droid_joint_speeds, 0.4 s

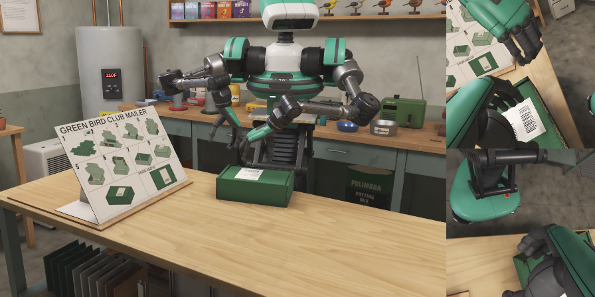R joints 68 49 -68 111 86 -93 -69, 404 -163 149, 27 -33 -90, -55 72 -43, 64, tips 15 8 124, 21 86 125, 4 86 125, -12 87 122, -27 87 109. L joints 59 24 -59 83 88 -77 -42, 456 -12 123, -15 0 -99, 2 100 -1, 63, tips 15 -9 124, 21 -86 125, 4 -87 125, -13 -86 122, -28 -89 109. Torso joints 315. Base. Camera 1717 240 522, -92 -28 -28, -29 96 0

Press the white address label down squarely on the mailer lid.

[0.02, 0.18, 0.07, -0.07, 0.12, 0.16, 0.44, 0.30, 0.000, 0.000, 0.000, 0.000, 0.000, 0.000, 0.000, 0.000, 0.000, 0.000, 0.000, 0.000, 0.000, 0.005, 0.000, -0.24, 0.69, 0.25, 0.70, -0.17, 0.30, 0.60, 0.30, 0.000, 0.000, 0.000, 0.000, 0.000, 0.000, 0.000, 0.000, 0.000, 0.000, 0.000, 0.000, -0.003, -0.008, -0.003, -0.001, 0.000, 0.000, 0.000]
